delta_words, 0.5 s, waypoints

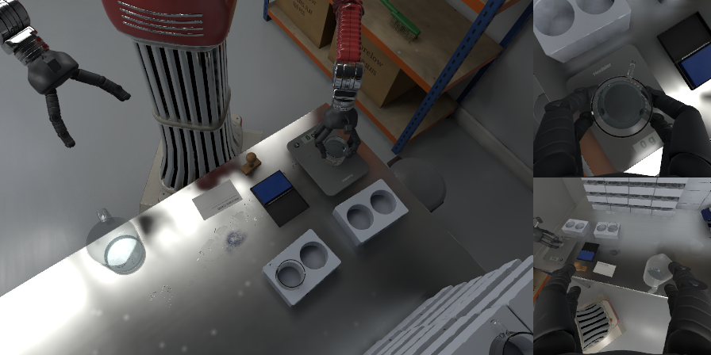R -317 728 492, 60 66 -45, -63 5 -77, 126, tips 18 -74 147, 18 74 147, -18 74 147, -18 -74 147. L 254 1025 602, 2 91 -41, -100 0 -5, 53, tips 19 34 146, 18 -35 146, -18 -35 146, -18 35 146. Camera 1098, 5 89 44, 100 -5 0

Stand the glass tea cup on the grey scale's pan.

R right 0 L right 1 down 19 away 2 tipaway 0 close 15t500475493i500538487m500536487r500463488
